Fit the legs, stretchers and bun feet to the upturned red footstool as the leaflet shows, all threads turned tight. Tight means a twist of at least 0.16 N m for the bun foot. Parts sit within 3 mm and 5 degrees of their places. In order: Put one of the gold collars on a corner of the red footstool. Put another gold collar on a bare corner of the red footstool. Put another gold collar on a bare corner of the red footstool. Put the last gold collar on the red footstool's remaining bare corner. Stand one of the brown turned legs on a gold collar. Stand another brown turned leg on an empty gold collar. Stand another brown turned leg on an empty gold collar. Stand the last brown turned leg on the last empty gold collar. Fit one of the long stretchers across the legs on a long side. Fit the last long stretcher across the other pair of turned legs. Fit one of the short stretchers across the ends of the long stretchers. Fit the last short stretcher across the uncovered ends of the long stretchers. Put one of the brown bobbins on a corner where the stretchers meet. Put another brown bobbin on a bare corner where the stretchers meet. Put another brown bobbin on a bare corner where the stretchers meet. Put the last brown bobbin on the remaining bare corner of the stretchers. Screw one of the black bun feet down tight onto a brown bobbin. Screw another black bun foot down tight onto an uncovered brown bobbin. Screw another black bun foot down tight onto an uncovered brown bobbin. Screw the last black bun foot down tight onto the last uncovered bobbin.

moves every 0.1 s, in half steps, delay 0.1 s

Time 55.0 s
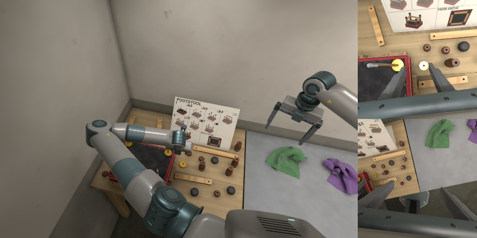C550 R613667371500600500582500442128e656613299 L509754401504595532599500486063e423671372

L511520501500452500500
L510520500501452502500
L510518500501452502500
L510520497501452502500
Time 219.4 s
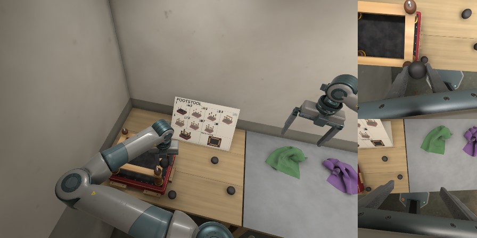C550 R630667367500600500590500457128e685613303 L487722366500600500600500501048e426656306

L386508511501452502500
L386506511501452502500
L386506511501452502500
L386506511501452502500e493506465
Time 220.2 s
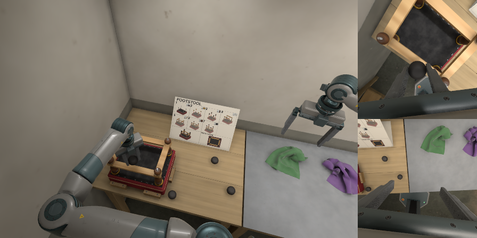C550 R630667367500600500590500457128e685613303 L447726371501600500583499555048e421658289

L389506512501454502500
L405504509501460502500
L428502506501468502500
L457500504
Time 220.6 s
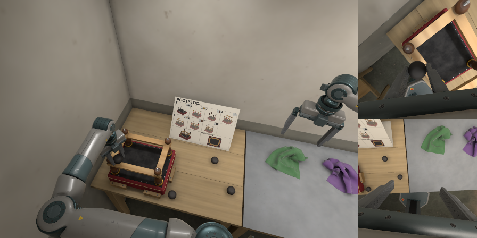C550 R630667367500600500590500457128e685613303 L428727373501600500566500575048e421658288

L480498501501492502500
hold
hold
hold
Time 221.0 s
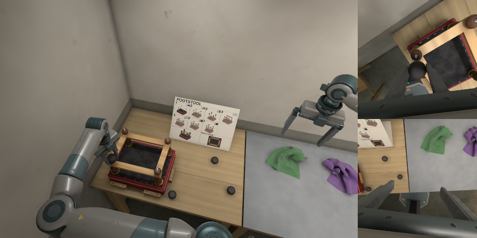C550 R630667367500600500590500457128e685613303 L423728374500600500559500580048e421657288

hold
L485498510e504506518
L471498521e506508531
L467498526e507500538
L473498521e506498531
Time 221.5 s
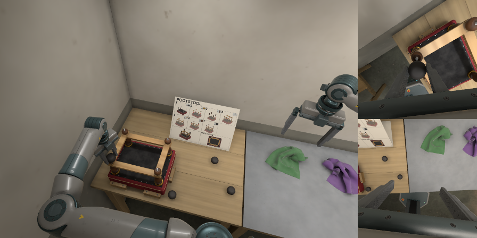C550 R630667367500600500590500457128e685613303 L421728375500600500559500580048e421658290

L484500512
L492502503
L499504498
L502508496
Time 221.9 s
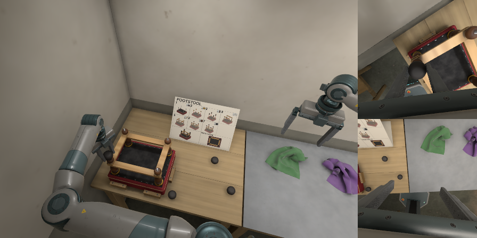C550 R630667367500600500590500457128e685613303 L417728379500600500559500580048e422658293

L502514496
L500518497
L500514497
hold
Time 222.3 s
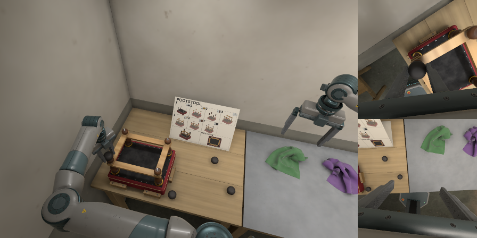C550 R630667367500600500590500457128e685613303 L417731379500600500559500580048e422658293

L502500496
hold
hold
L502500496500542500500
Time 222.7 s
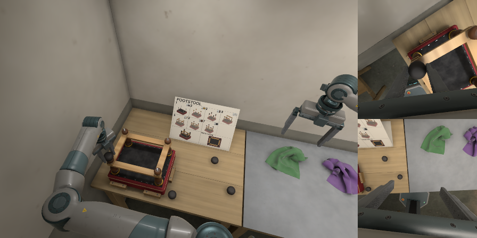C550 R630667367500600500590500457128e685613303 L417732379500600500560500580048e422658293

L502500496500584500500e502502509
L502500496500616500500
L502500496500626500500
L502500496500630500500e501498504
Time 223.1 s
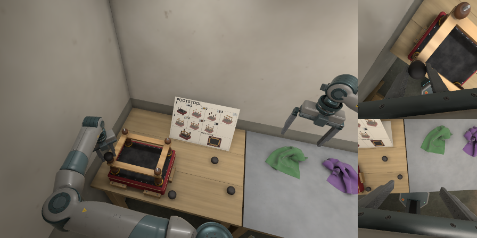C550 R630667367500600500590500457128e685613303 L417732379500600500589500545048e422658293

L502500496500630500500
L502500496500630500500e502506506
L502500496500630500500
L502500496500632500500
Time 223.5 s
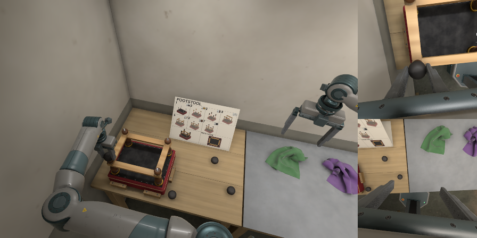C550 R630667367500600500590500457128e685613303 L417732379500600500595500470048e422657293

L502500496500630500500e502500509
L502500496500630500500
L500500497500630500500
L500500497500630500500e502502506
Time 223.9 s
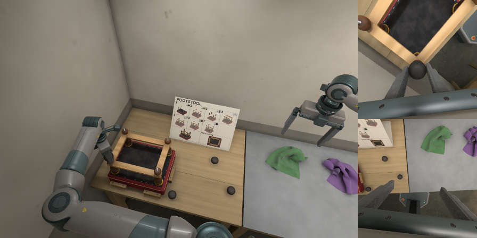C550 R630667367500600500590500457128e685613303 L417732379500600500548500412048e422657293

L500500497501630502500
L500500497501630502500
L500500497500630500500e502502506
L500500497500630500500
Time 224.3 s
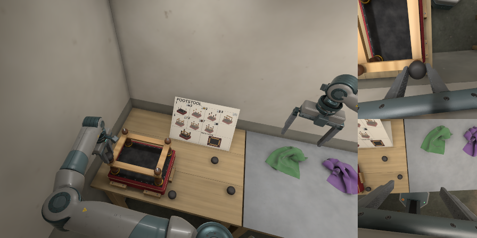C550 R630667367500600500590500457128e685613303 L417732379500600500473500404048e422657294

L500500497500630500500
L500500497500630500500e502502506
L500500497500624500500
L500500497500590500500
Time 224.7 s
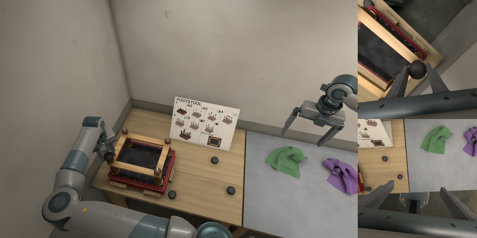C550 R630667367500600500590500457128e685613303 L417732379500600500414500449048e422657294

L500500497500550500510
L500500497500512500509
L502498499500484500500
L503496498500444500500
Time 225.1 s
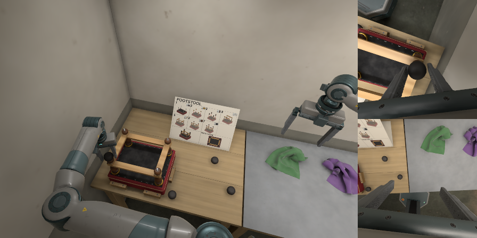C550 R630667367500600500590500457128e685613303 L417732379500600500403500475057e422657294

L503494498500408500500e502504506
L502496496501384502500
L500496497501374502500
L500498497500370500500e502502506
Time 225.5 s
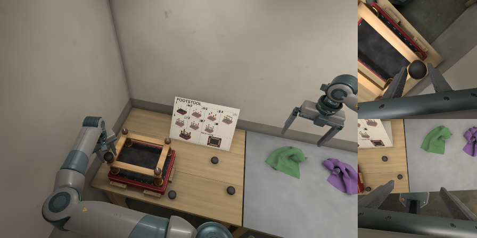C550 R630667367500600500590500457128e685613303 L417732379500600500429499430057e422657294

L500498497502370499500
L502498496502370499500
L502498496500370500500e501500502
L502496496500370500500
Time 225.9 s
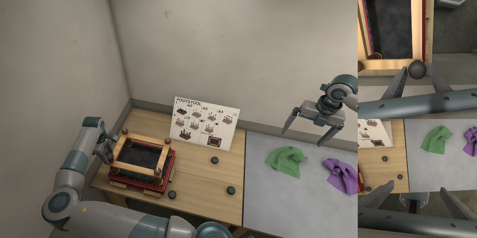C550 R630667367500600500590500457128e685613303 L417732379500600500498500400057e422657293

L502496499500370500500
L502496499501370502500e502502506
L500498497501370502500
L502498496500370500500
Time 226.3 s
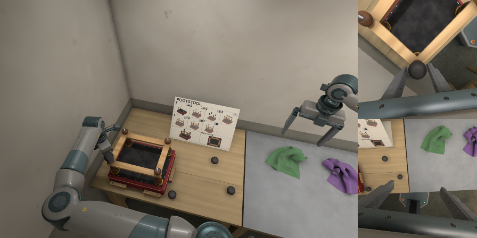C550 R630667367500600500590500457128e685613303 L417732379500600500569500427057e422657294

L502498496500370500500e502500506
L500496497500370500500
L500496497501368502500e501506502
L500496497501368502500
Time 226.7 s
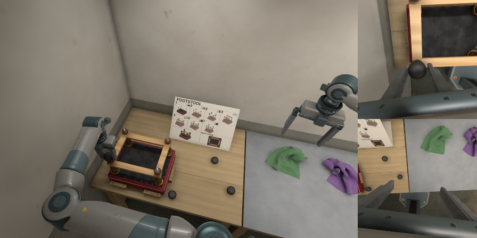C550 R630667367500600500590500457128e685613303 L417732379500600499600500496057e422657294

L502498496501370502500
L503496498502370499500e502502509
L503498498502370499500
L500496497500370500500
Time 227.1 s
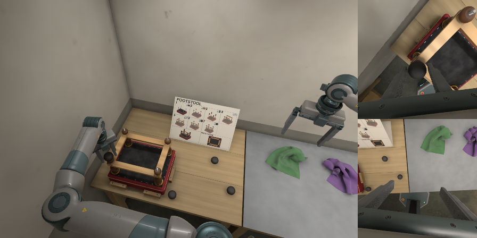C550 R630667367500600500590500457128e685613303 L417732379500600500574500568057e422657293

L500498497500370500500e502504506
L500498497500370500500
L500498497500370500500
L502496496500370500500e501498504
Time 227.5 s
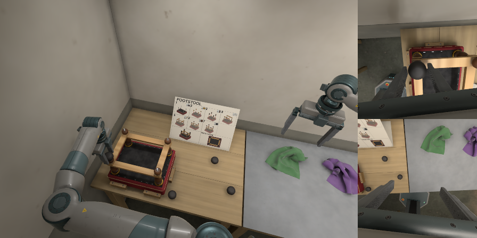C550 R630667367500600500590500457128e685613303 L417732379500600500505500600057e422658293

L503496498500368500500
L502496496500368500500e502506506
L500496497500374500500
L500498497500410500500
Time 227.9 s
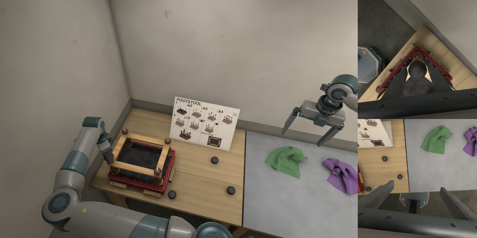C550 R630667367500600500590500457128e685613303 L417732379500600500433500575057e422658293

L502498496500452500500
hold
hold
hold
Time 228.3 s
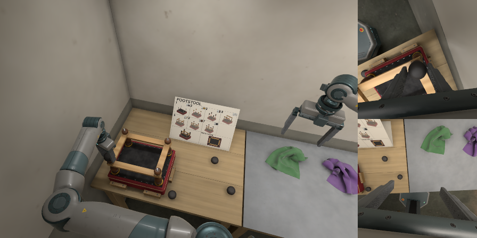C550 R630667367500600500590500457128e685613303 L417732379500600500414500551057e422658293

L500498497500500500500
L500498497500504500460
L500498497500512500460
L502496499500538500460
L502496499500574500490e502502506
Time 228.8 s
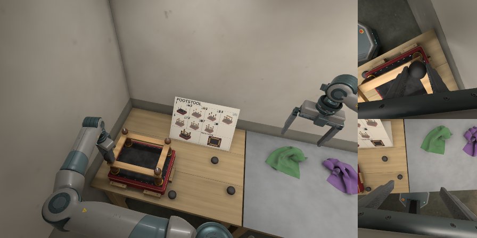C550 R630667367500600500590500457128e685613303 L417732379500600500416500555048e422658293

L503498498500606500490
L502498496500624500490
L502498496500630500500e502500509
L502498496500630500500
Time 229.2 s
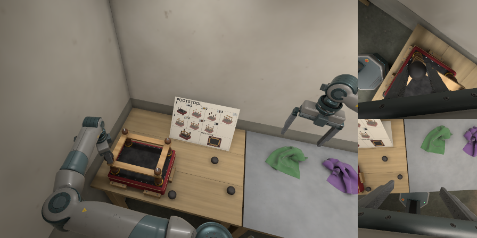C550 R630667367500600500590500457128e685613303 L417732379500600500463500593048e422658293

L502498496500630500500
L502498496500630500500e502502509
L502498496500630500500
L502498496500630500500
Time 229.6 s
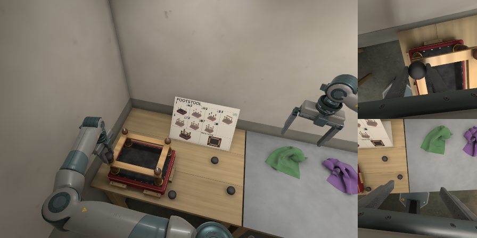C550 R630667367500600500590500457128e685613303 L417732379500600500538500592048e422657293

L502498496500630500500e502500509
L502498496500632500500
L502498496500632500500
L502498496500630500500e502502509
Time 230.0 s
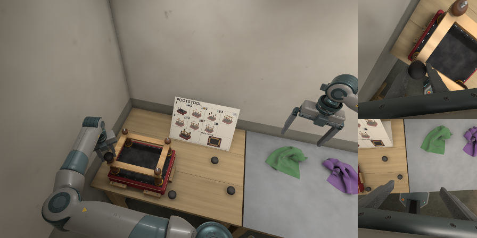C550 R630667367500600500590500457128e685613303 L417732379500600500592500539048e422657293

L502498496500630500500
L502498496500630500500
L502498496500630500500e502504506
L502498496500630500500
